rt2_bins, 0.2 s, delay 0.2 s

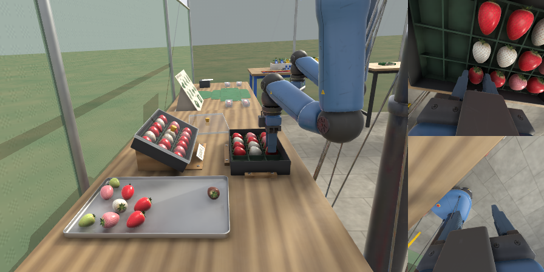R 308 -383 90, 0 0 -100, 1 -100 0, 71. L 270 51 43, 0 0 -100, 50 -87 0, 36. Base. Camera -52 935 421, 54 -77 -34, -83 -55 -5

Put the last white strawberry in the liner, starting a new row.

0 128 128 128 128 128 128 64 135 146 136 128 128 148 157 128 128 128
